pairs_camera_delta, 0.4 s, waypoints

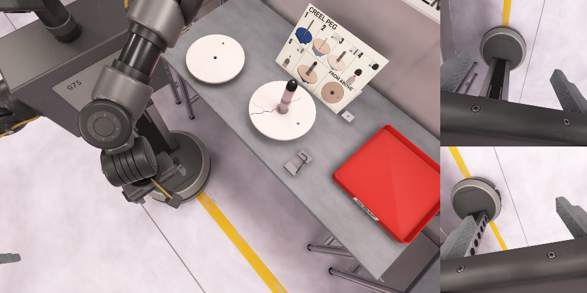R -603 335 654, 4 34 94, -81 56 -17, 110. L -146 97 616, 4 34 94, -81 56 -17, 110. Base. Camera 1086, -3 -34 -94

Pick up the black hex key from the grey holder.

R: position x=+2 y=+0 z=+0 rotation rx=+0.0 ry=-0.1 rz=+0.0 | L: position x=+2 y=+0 z=+0 rotation rx=+0.0 ry=-0.1 rz=+0.0 | base forward=+37 left=+0 turn_left=-0.1
